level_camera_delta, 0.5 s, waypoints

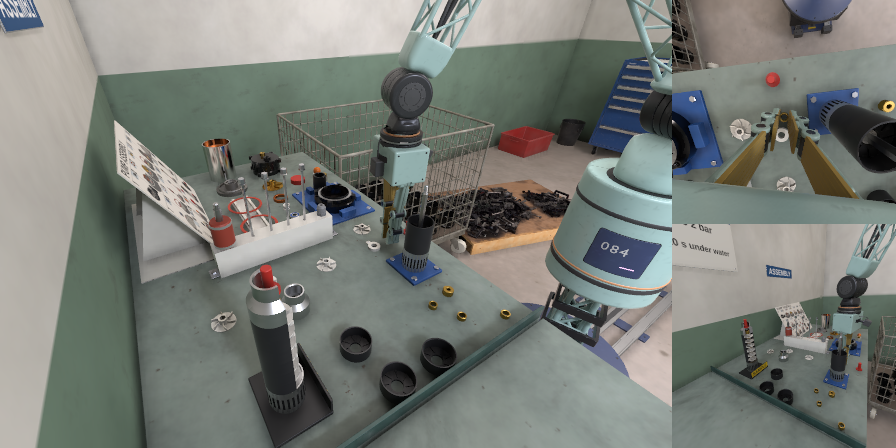R 136 468 669, 0 100 0, 28 0 -96, 17. Base. Camera 508, 0 55 83, 100 1 0

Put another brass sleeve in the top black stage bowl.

R505300490500500500494 B500500500
